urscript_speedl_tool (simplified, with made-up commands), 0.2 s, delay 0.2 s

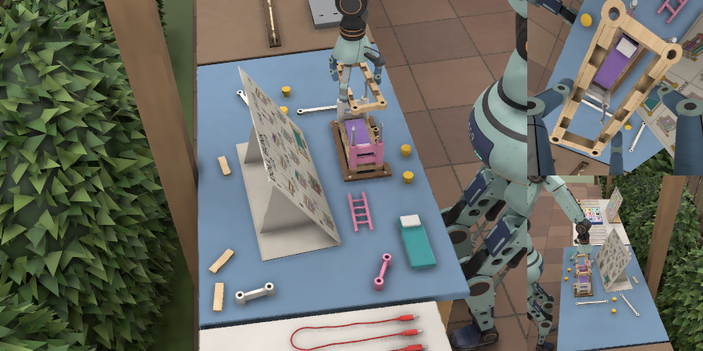R 131 959 1242, -1 100 1, -99 -1 -16, 99, tips 0 -67 146, 44 29 147, -44 29 147. Base. Camera 1164, -7 71 70, 100 10 0

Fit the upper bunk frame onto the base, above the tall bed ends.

speedl(in_tool([0.009, 0.000, 0.017, -0.01, 0.00, 0.04]), a=5)
rq_move(104)
set_thumb([0.000, 0.000, 0.000])
set_index([0.000, 0.000, 0.000])
set_middle([0.000, 0.000, 0.000])
set_base([0.000, 0.000, 0.00])
